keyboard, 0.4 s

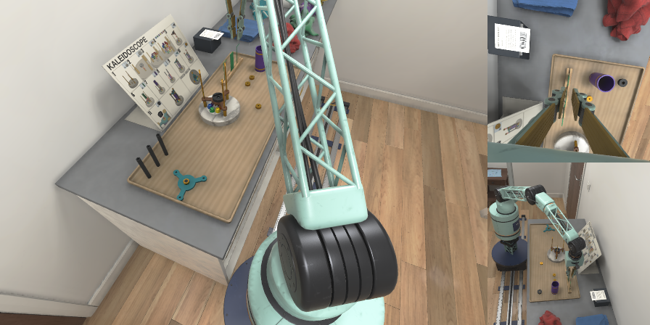R -34 537 1109, 0 100 -2, 93 -1 -38, 18. Base. Camera 718, 0 82 58, 100 0 0

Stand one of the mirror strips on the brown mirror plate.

> d5 f27 w22
